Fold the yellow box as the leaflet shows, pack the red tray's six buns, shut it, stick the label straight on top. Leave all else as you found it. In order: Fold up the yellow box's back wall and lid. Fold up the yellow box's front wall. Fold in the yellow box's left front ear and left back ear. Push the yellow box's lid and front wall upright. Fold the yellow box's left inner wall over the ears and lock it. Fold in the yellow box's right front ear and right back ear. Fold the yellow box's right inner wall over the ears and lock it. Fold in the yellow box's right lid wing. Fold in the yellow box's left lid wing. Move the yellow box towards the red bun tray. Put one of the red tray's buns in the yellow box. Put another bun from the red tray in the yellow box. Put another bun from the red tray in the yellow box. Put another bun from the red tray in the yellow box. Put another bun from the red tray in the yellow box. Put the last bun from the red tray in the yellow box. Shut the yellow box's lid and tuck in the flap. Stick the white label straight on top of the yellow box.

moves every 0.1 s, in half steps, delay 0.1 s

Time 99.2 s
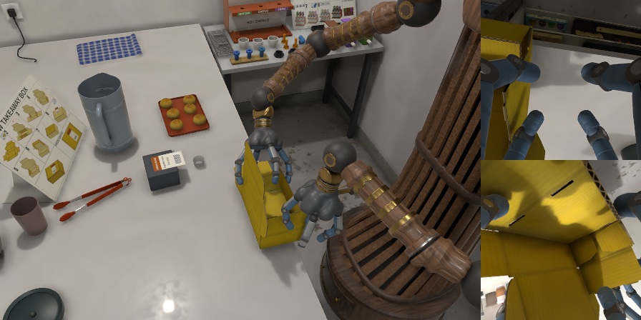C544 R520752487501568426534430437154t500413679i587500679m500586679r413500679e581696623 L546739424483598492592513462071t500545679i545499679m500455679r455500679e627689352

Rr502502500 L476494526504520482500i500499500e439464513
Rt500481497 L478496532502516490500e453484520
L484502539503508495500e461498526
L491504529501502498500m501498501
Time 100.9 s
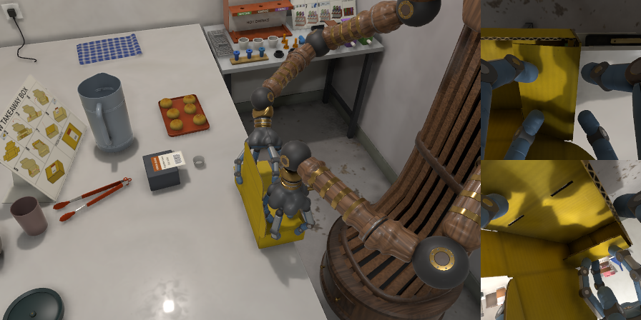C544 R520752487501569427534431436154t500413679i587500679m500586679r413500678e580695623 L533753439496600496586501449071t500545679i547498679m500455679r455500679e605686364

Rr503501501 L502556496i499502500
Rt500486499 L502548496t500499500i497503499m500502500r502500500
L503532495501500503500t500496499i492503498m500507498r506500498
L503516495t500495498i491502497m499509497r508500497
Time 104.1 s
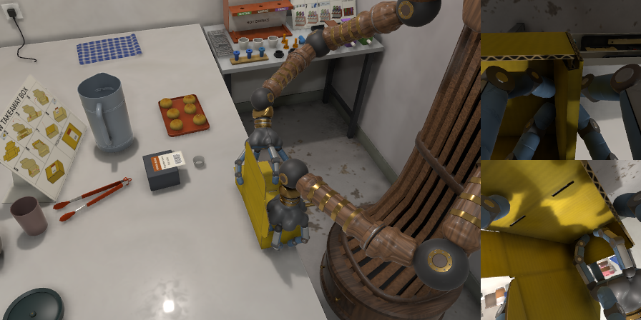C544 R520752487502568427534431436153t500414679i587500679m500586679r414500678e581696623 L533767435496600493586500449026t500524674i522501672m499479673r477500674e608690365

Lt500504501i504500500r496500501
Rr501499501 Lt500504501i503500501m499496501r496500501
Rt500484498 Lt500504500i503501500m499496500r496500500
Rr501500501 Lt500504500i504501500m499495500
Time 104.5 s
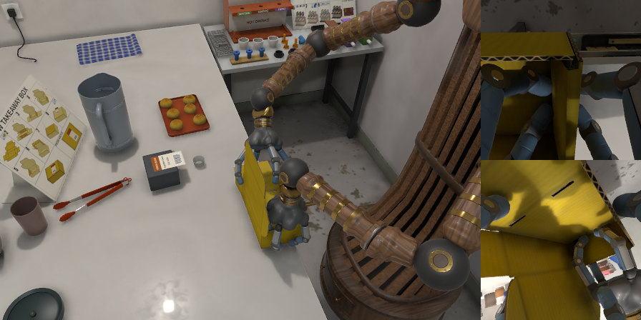C544 R520752487502568426534430437153t500414679i587500679m500586679r413499678e581696623 L533766436496600493586500449036t500529675i526500673m499474674r473501675e608690365

Li504501500r498500500
Ri498500500 Li504502500
Rr501500500 Lm498498500
hold
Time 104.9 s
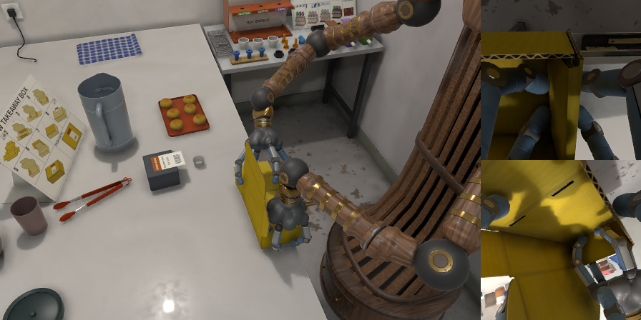C544 R520752487501568426534430437153t500414679i587500679m500586679r413500679e581696623 L533766436496600493586500449044t500532675i530500673m499469674r470501675e608690365

hold
L504496497510500502500t500506503i510500506m501492504r495499503
L506492496522500506500t500500501i502500503m501501501r503499500
L510490494528500507500t500491497i489500497m501514495r515499494
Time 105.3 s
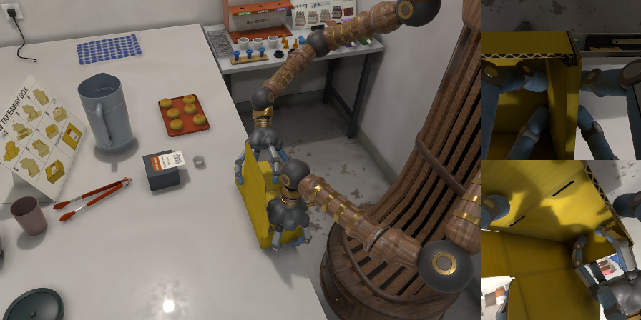C544 R520752487501568426534430437153t500414679i587500679m500586679r413500679e581696623 L533766436495600498586503449051t500535677i535500675m499465676r468500677e609691364

L509490495526498506500t500479490i472501486m500530485r529500484
Ri497500501r500500499 L506494496516498503500t500480490i471501484m500530483r528500483
Ri497501501r500501500 Lt500488495i479500490m500521489r521499489
Lt500499502i494499499m500506499r510498497
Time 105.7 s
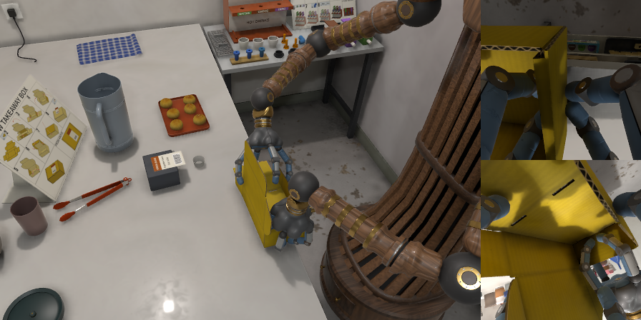C544 R520752487502567426534430437153t500414679i587499678m500586679r413500679e581696623 L534765435491599512586514452015t500518669i518501669m500483669r483503670e621695360

Rt500483498 Lt500501502i497500500m500504499r506496498
Ri497502501 L501496503t500494497i486500492m500515491r515495491
Lt500491494i483500489m500518488r517495488
Lt500487493i479500487m500522486r521494487
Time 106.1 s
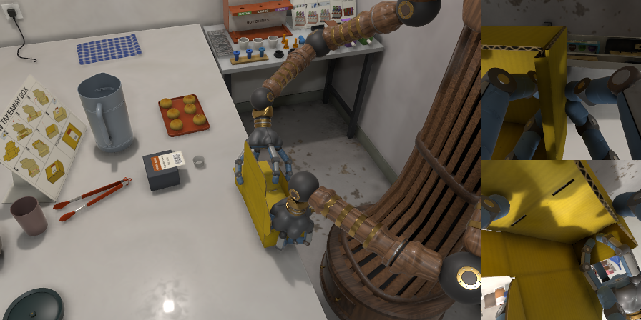C544 R520752487502568426534430437153t500414679i587499679m500586679r413500679e581696623 L534765435491599512586514451015t500518671i518500671m500483671r485504671e621695360

Ri497503501 Lt500488494i480501488m499521487r521494487
Rr500499500
Li480502487m499521486r521493487
Lm499522485r519492487
Lr518491488
Ri497503500 L501498503r518490488
Rr500501500 L501506503500500500500i480503486
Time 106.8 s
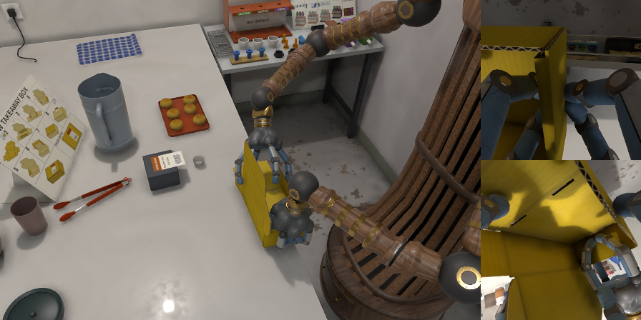C544 R520752487502568427534431437153t500414679i587500679m500586679r413499679e581696623 L534765435491599512586514451013t500516671i517499671m501484671r487505671e621695360

L501514503497500501500r518489488
L500516504488500497500
L502518505480500495500i480504486e451484519
L501522507475500493500i480504487r517488488
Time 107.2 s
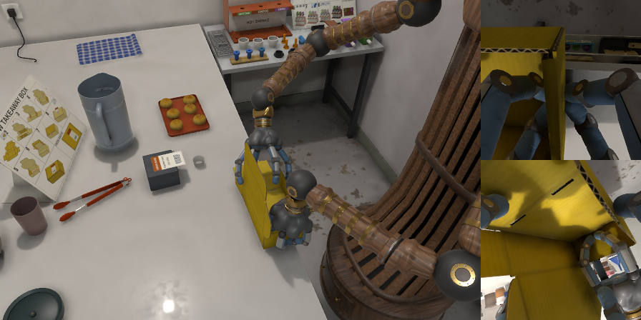C544 R520752487501568427534431436154t500413679i587500679m500586679r413500679e581695623 L534767435493600505587509451012t500516671i516499670m501484671r488505671e618694361

L501526507473500492500i482501489m499520487r519495487
L502528505480500495500
Rt500485497
L502526501
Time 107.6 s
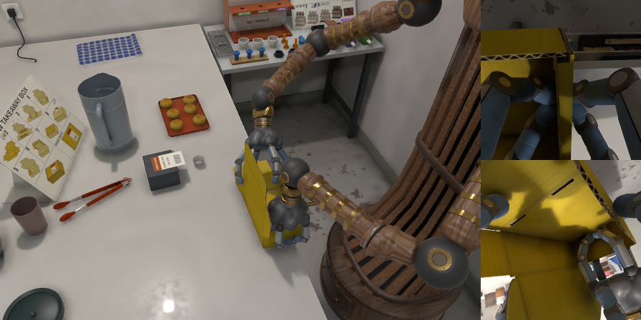C544 R520752488501568427534431436154t500413679i587500679m500586679r412500679e580695623 L534768435496599490587498450011t500515671i515497670m503485670r488505670e607690366

Ri498502500
Rt500485498r501500500
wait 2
Rt500486499 L502524501
L502520501501498498500t500492496i486503492m497515491r515495490
L502508501503498499500t500496498i491503495m497511494r511495494
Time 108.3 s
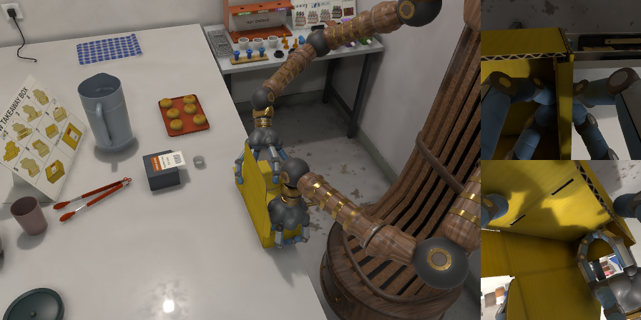C544 R520752487501568427534431436154t500413678i587500679m500586679r413500679e581696623 L534768435496599490586498450011t500516671i515497670m503486670r488505670e607690366

Rt500486499 L504496502504500502500t500498500i494502498m498507497r507496497
L504494502502500501500t500499500i498501499m499503499r503499499
Lt500500499i500500499m500500499r500500499
Lt500500499i501500499m501499499r500500499
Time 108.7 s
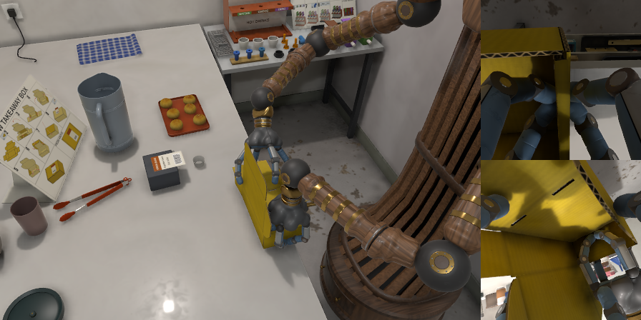C544 R520752488501569427534431436153t500414679i587500679m500586679r413500679e580695623 L534767436496600493586500450012t500517672i516497671m502485671r487505671e608691365

Rt500486498 Lt500501499i501500499m500498499r499499499
Lt500502499i502500499r498499499
Lt500508501i508500502m499492502r490498502
Lt500521505i522502506m498481505r475496506
